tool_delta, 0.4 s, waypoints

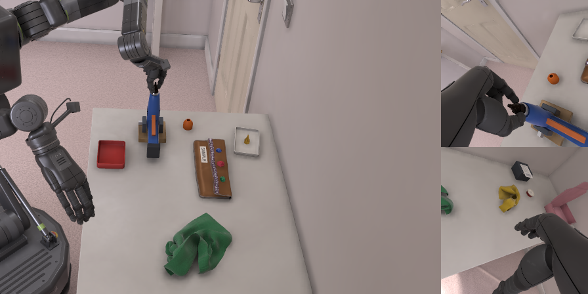R -204 1014 916, 0 100 0, 78 0 -63, 96, tips 15 -12 123, 21 106 124, 4 106 125, -13 107 122, -28 104 102. L -58 1122 1509, 0 100 0, -53 0 -85, 8, tips 15 -32 124, 15 -64 126, 6 -45 62, -10 -43 56, -22 -42 51. Base. Camera 1316, 9 66 74, 99 -13 0

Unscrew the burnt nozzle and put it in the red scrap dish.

R500500500 L498501501500500606507t500505500i500495500r500501501l500500500 B500500500
